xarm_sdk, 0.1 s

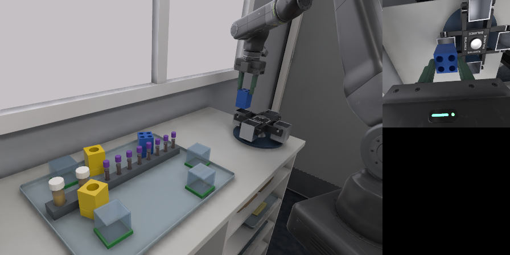R 654 -64 1003, -1 0 -100, -92 -40 0, 45. Base. Camera -130 561 1264, 81 -41 -42, -41 -91 8
arm.set_servo_cartesian([653.7, -63.8, 1002.5, 179.7, 0.4, -66.5])
arm.set_gripper_position(349)
base.move(0.0, 0.0, 0.0)

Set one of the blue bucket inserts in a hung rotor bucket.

arm.set_servo_cartesian([654.0, -73.2, 999.7, 179.7, 0.2, -66.4])
arm.set_gripper_position(272)
base.move(0.0, -0.1, 0.0)
